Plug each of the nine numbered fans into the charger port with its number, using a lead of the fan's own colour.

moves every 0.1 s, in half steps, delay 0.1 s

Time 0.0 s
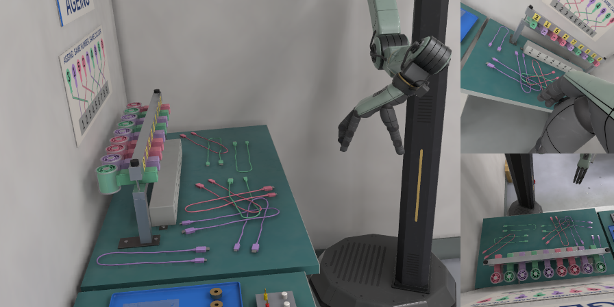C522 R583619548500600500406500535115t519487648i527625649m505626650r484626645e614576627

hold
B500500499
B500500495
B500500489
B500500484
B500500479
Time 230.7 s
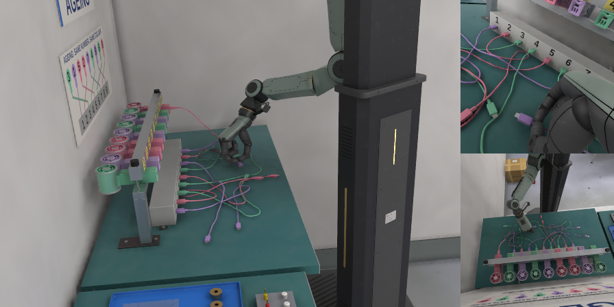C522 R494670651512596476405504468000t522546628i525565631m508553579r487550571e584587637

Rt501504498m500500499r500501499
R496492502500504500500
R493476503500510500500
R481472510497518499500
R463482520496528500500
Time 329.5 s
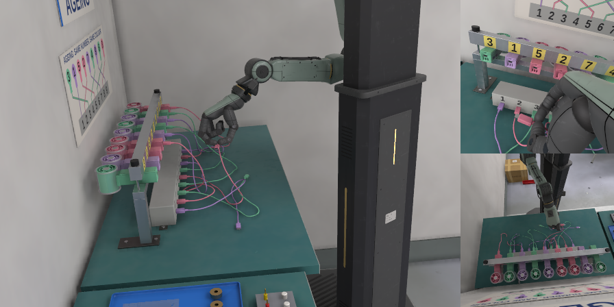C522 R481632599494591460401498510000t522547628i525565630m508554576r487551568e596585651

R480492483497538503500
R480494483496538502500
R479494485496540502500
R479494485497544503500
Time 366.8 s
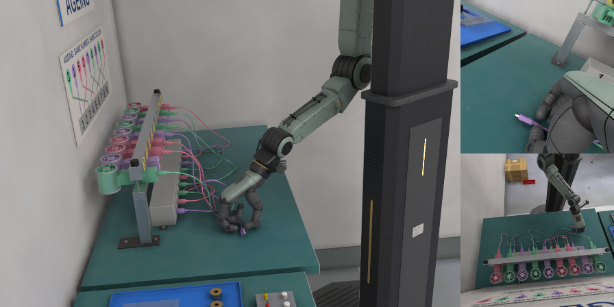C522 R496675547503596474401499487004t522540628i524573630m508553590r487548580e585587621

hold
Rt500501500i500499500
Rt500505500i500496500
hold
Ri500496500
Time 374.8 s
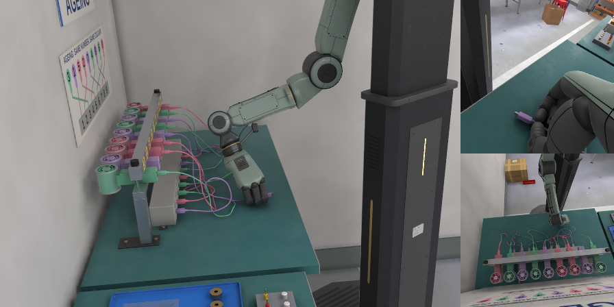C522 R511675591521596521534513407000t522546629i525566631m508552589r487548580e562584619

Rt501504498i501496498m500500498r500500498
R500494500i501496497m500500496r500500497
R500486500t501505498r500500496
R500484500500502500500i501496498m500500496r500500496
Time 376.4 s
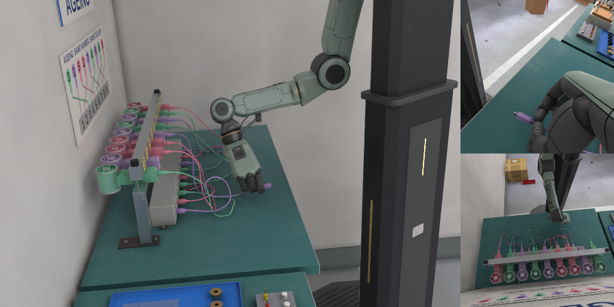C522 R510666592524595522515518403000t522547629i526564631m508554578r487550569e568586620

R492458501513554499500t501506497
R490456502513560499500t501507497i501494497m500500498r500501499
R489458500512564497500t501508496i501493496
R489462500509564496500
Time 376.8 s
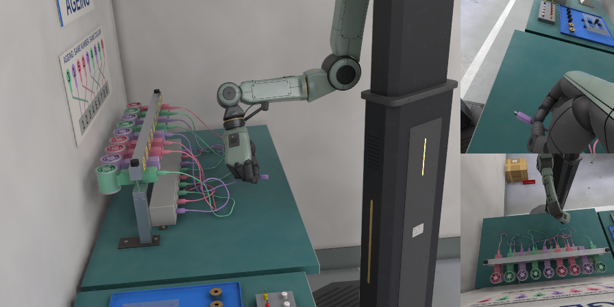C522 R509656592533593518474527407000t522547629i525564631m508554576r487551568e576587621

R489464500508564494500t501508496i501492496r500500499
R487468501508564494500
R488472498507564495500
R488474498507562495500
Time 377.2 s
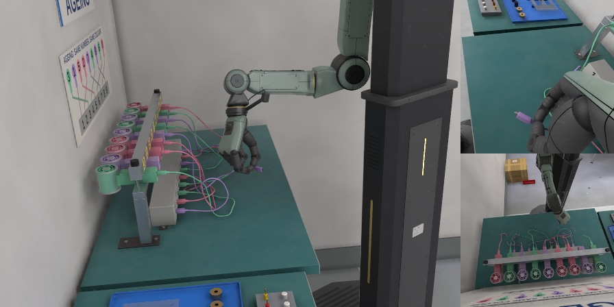C522 R506649591542590504435534432000t522547629i525564631m508554576r487552567e583587622

R491476499506562493500
R490478498504564494500
R490480498502564495500
R490482498502564495500
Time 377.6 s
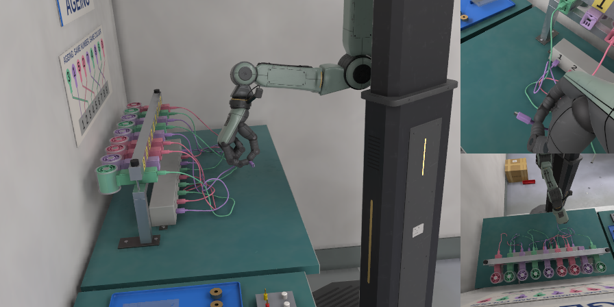C522 R504643590544589486412539472000t522547629i525564631m508554576r487552567e589588623

R492484497500564496500
R492486497500564496500
R492486497500564496500
R494486496498564496500
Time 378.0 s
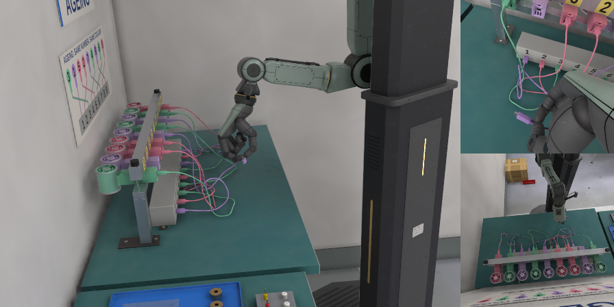C522 R502640589535587466411543516000t522547629i525564631m508554576r487552567e593587624

R496488495498564496500
R497490497498564496500
R497490497498564496500
R498492494497564497500
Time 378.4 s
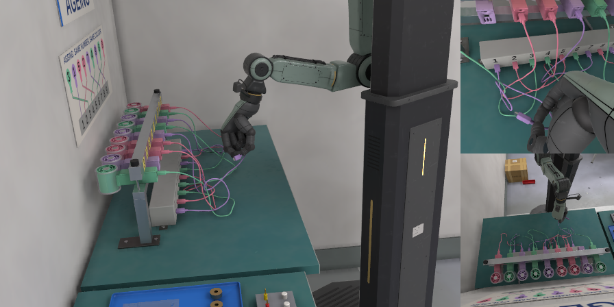C522 R500637587517586452430545555000t522547629i525564631m508554576r487552567e596587625

R496492495497564499500
R497492497499564498500
R498490496499566498500
R498492496497564499500
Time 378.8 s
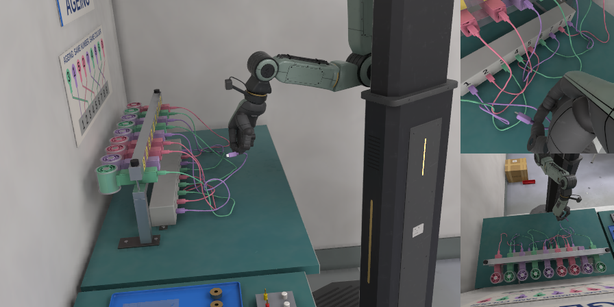C522 R498635586493585448465547581000t522547629i525564631m508554576r487552567e596587626

R497494497499564498500
R497494499499564498500
R497494499499562498500
R499498498500560496500
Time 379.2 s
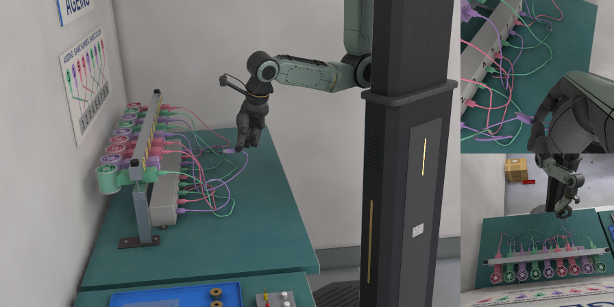C522 R497633586469585457508548587000t522547629i525564631m508554576r487552567e591587624

R501502497500556496500
R502504499498548496500
R504508500498534496500
R507512501501524497500
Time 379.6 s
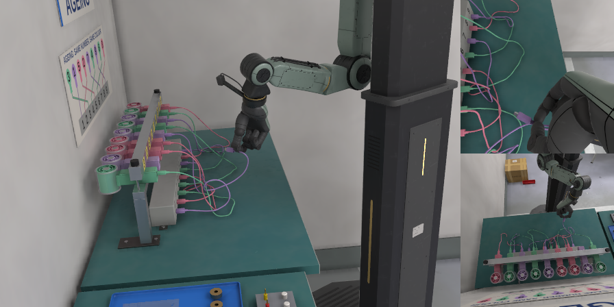C522 R497634587456585471542548577000t522547629i525564631m508554576r487552567e585587621

R507508501
R503502501499504498500t501505497i501495497
Rt501504498i501496498r500500501
Rm500500501
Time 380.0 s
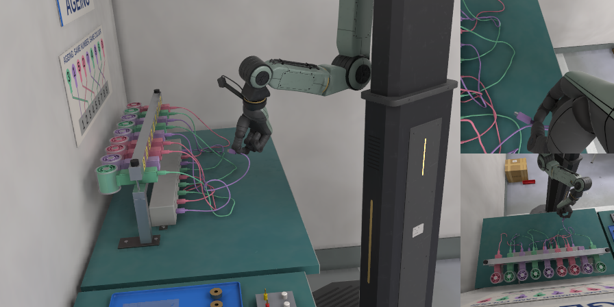C522 R498635587455586475549547573000t522547629i525564631m508554576r487552567e584587620

R500502500500498500500
R506512500503488501500m500500502r500500501
R514522503504478500500
R519528503508468499500
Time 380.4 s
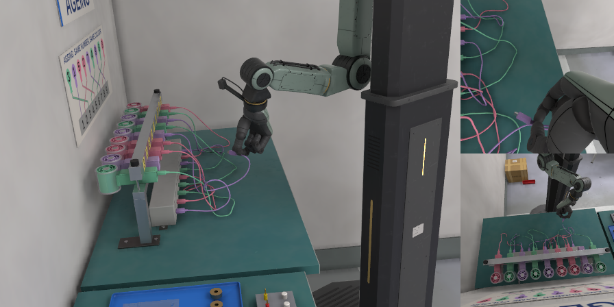C522 R498637587457586473544546577000t522547629i525564631m508554577r487552568e584587621

R519530503510460498500
R518532501511452500500
R520534500513446501500t501506497i501495497m500500499
R523536497513444501500i501494497r500500499
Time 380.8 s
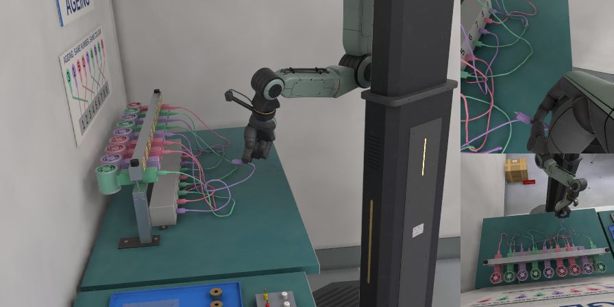C522 R503644587467589468517539590000t522547629i525564631m508554578r487552569e590587624

R524538494513442501500t501507496i501493496
R522538491514442503500t501508496m500500499
R521538487513442505500t501509495i501492495
R518536481511442506500i502492495
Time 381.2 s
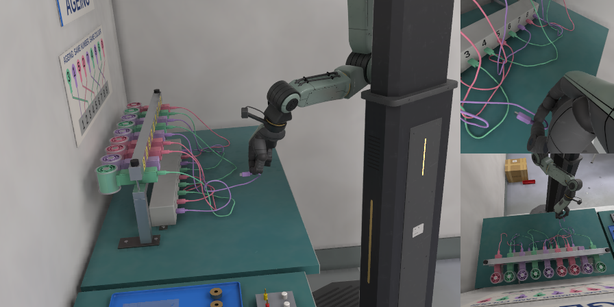C522 R508653585481592466475529593000t522547629i525564631m508554576r487552568e597587630

R516532476511442506500
R513528469511440506500
R509526464510442509500
R505524455509442511500
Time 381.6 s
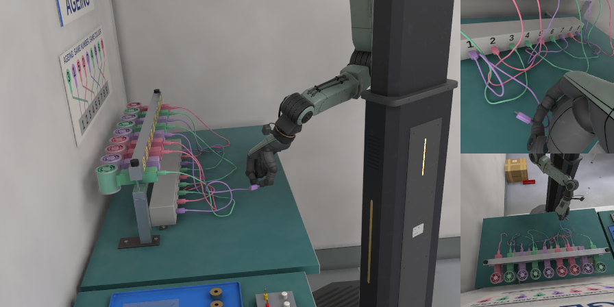C522 R512660580492595469436519574000t522547629i526564631m508554576r487552568e601586635

R503522446507440512500
R499520440508442514500
R494520435506444515500
R487520432504444516500
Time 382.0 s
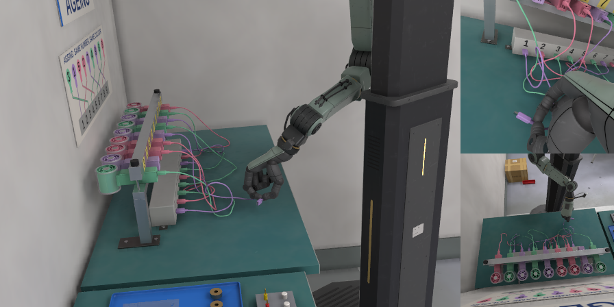C522 R512665568496596474408506540000t522547629i526564631m508554576r487552568e600586637

R478518433503446516500
R469518442501452517500
R463518453501462517500
R461516464497472514500
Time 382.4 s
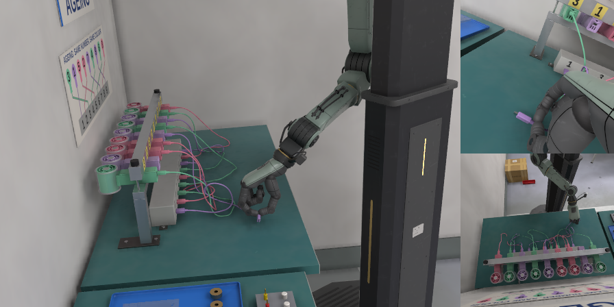C522 R507670555494597475400494502000t522547629i526564631m508554576r487552568e597587632

R463514474494480511500
R475516487494490507500
R490516496497496503500
R497510499t501508496i501493496
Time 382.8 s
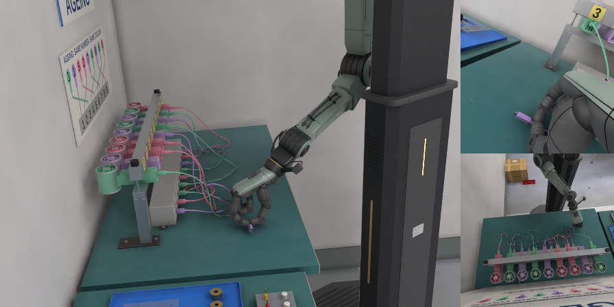C522 R501674550491596472401487489000t522547629i526564631m508554576r487552568e592587627

R500504500t500505497i500495497m500501499r500500499
Rt501504498i500496498m500501500r499500500
Rt500504498m500500501r500500501
hold
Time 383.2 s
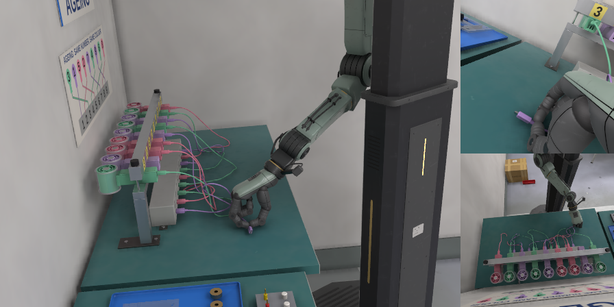C522 R501674549490596472402487489000t522547629i525564631m508554576r486552567e592587627

Rt500502499i500499499m500499504r500499503
Rt500497499i499505499m500498508r500499506
Rt500493500i499508500m500498510r500499506
Rt500493500i499509500m500500509r500499507
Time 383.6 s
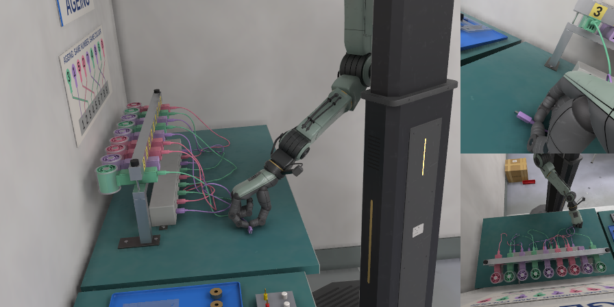C522 R501674550490596472401487489000t522546628i525566630m508552582r486550572e592587627

Ri499505500r500499506
Rm500500503r500498505
Rm500500501
hold
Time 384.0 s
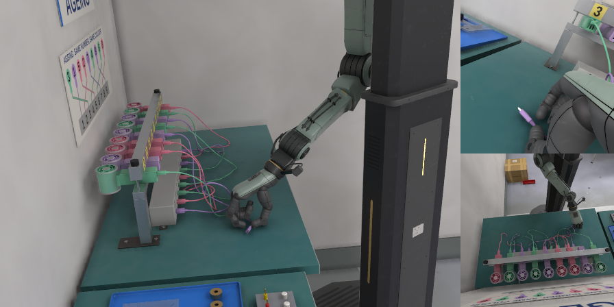C522 R501674550490596472401487489003t522540628i524573630m508552589r486549579e592587627

hold
hold
R500500500502504488500
R500500500502508480500
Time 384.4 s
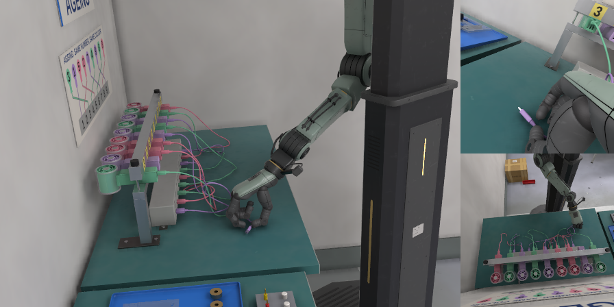C522 R501675550491596472401488489003t522540628i524573630m508552589r486548580e592587627

R499498498502508473500
R501500497504508468500
R503500497504510468500
R501498497504510468500
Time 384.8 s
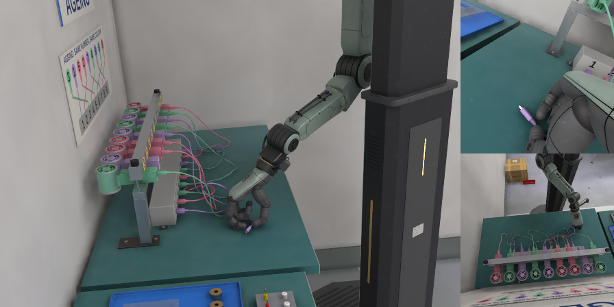C522 R502675549510596474401509496004t522540629i524573630m508552589r486548580e588588623

R502496499504510468500
R502498499504508468500
R502500499504506472500i500500501
R504502498504506474500
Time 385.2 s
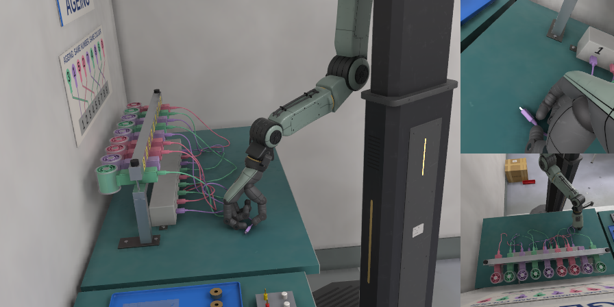C522 R503673549530592475405532503004t522540629i524573630m508552589r486548580e581587618

R504504500502506480500
R504508500503504486500i500499501
hold
hold
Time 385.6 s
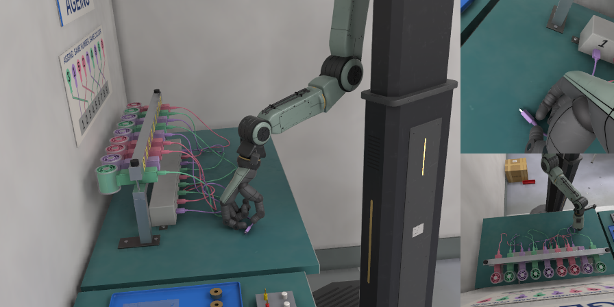C522 R503672548539589475409542508004t522540629i524572630m508552589r486548580e576586614

hold
R509508501502506504500
R511506500503514512500i499501501
R509506501503520518500
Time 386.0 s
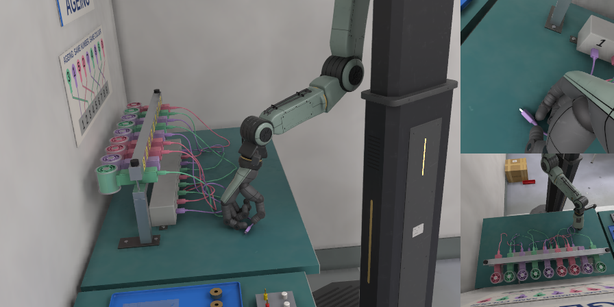C522 R503672548535590475409539511003t522540629i524572631m508552589r486548580e577587614

R507506501502520521500
R504504498501518519500i499502500
R501502497502514514500i500501499
hold
